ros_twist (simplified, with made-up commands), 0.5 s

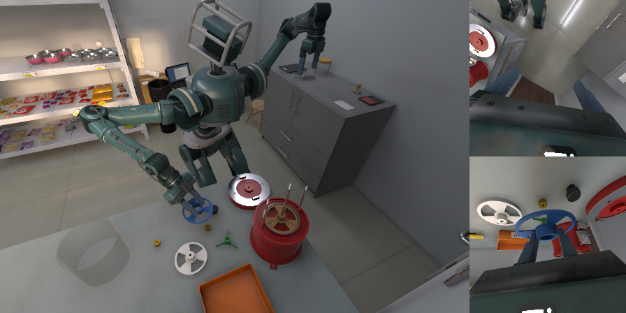R 352 -408 125, 59 23 -77, -35 94 2, 39. L 317 270 441, 0 0 -100, 0 100 0, 110. Base. Camera 763 -653 775, -52 54 -66, 72 70 1

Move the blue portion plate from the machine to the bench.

right_twist: {linear: {x: -0.104, y: -0.073, z: -0.154}, angular: {x: 0.02, y: -0.07, z: 0.36}}
right_gripper: {position: 0.029}
left_twist: {linear: {x: 0.000, y: 0.000, z: 0.000}, angular: {x: 0.00, y: 0.00, z: 0.00}}
left_gripper: {position: 0.110}
cmd_vel: {linear: {x: 0.000, y: 0.000}, angular: {z: 0.000}}
